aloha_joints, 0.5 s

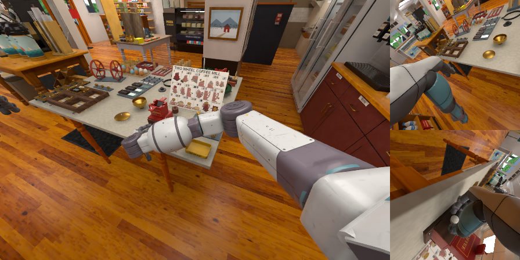R joints 97 18 -100 91 2 -83 3, 848 -8 49, 65 -73 -19, 65 67 -35, 30, tips 22 33 153, 34 83 154, 9 83 155. L joints 91 67 -44 111 61 -89 44, 718 412 335, 1 0 -100, -98 -18 -1, 119, tips 22 14 151, 34 -130 154, 9 -130 154. Torso joints 452. Base. Head -22 44. Camera 206 -30 593, 67 -27 -69, -37 -93 0
[1.594, 1.170, -0.767, 1.943, 1.070, -1.556, 0.774, 1.00, 0.022, 0.014, 0.151, 0.034, -0.130, 0.154, 0.009, -0.130, 0.154, 1.695, 0.314, -1.747, 1.585, 0.029, -1.448, 0.057, 0.25, 0.022, 0.033, 0.153, 0.034, 0.083, 0.154, 0.009, 0.083, 0.155, 0.452, 0.000, 0.000, 0.000, -0.382, 0.767]

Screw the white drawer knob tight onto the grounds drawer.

[1.593, 1.171, -0.767, 1.943, 1.070, -1.555, 0.775, 1.00, 0.022, 0.013, 0.152, 0.034, -0.130, 0.154, 0.009, -0.131, 0.154, 1.695, 0.315, -1.747, 1.587, 0.028, -1.446, 0.058, 0.17, 0.022, 0.039, 0.153, 0.034, 0.078, 0.154, 0.009, 0.076, 0.155, 0.452, 0.000, 0.000, 0.000, -0.382, 0.767]
